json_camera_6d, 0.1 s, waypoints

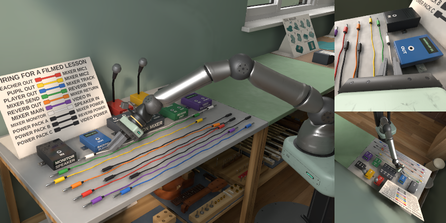R -208 134 1256, -68 72 -14, -56 -38 74, 14. Base. Camera 687, 3 -90 -43
{"arm": {"position": [-0.208, 0.134, 1.256], "rotation": [-0.482, -0.579, -0.658, -0.557, -0.377, 0.740], "gripper": 0.014}, "base": [0.000, 0.000, 0.000]}

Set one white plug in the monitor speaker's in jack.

{"arm": {"position": [-0.219, 0.138, 1.250], "rotation": [-0.417, -0.643, -0.642, -0.556, -0.379, 0.740], "gripper": 0.013}, "base": [0.000, 0.000, 0.000]}
